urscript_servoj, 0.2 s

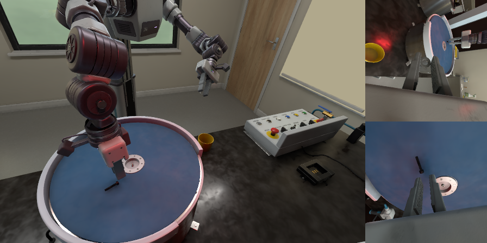R joints 93 66 -120 37 -67 26 6, 434 -695 216, 12 1 -99, -86 50 -10, 16. L joints 56 -1 -60 77 -47 -14 -79, 526 -276 291, 13 -87 -48, -59 -45 67, 23. Torso joints 867. Camera 661 -908 610, -25 77 -59, 92 37 9
servoj([1.6240, 1.1502, -2.1018, 0.6416, -1.1691, 0.4563, 0.1082]) # right
rq_move(216) # right
servoj([0.9784, -0.0132, -1.0417, 1.3419, -0.8262, -0.2441, -1.3738]) # left
rq_move(200) # left
set_torso([0.867])

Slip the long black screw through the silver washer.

servoj([1.5096, 0.9966, -2.3101, 0.3672, -1.0841, 0.7296, 0.0839]) # right
servoj([0.9778, -0.0118, -1.0408, 1.3500, -0.8282, -0.2473, -1.3703]) # left
rq_move(223) # left
